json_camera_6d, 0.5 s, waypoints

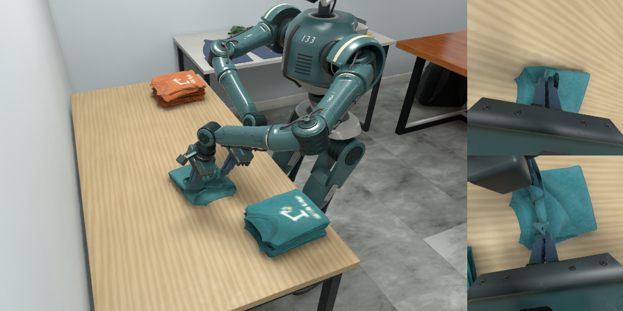R -28 50 1263, -45 72 52, -43 -69 58, 4. L -134 86 1212, -31 72 62, -46 -69 56, 3. Base. Camera 1619, 0 -82 -57
{"right": {"position": [-0.028, 0.050, 1.263], "rotation": [-0.783, -0.039, -0.621, -0.427, -0.692, 0.582], "gripper": 0.004}, "left": {"position": [-0.134, 0.086, 1.212], "rotation": [-0.831, 0.111, -0.544, -0.460, -0.689, 0.561], "gripper": 0.003}, "base": [0.000, 0.000, 0.000]}

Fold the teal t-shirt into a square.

{"right": {"position": [-0.018, 0.077, 1.272], "rotation": [-0.783, -0.035, -0.621, -0.367, -0.781, 0.506], "gripper": 0.000}, "left": {"position": [-0.125, 0.114, 1.221], "rotation": [-0.831, 0.110, -0.545, -0.416, -0.774, 0.478], "gripper": 0.000}, "base": [0.000, 0.000, 0.000]}
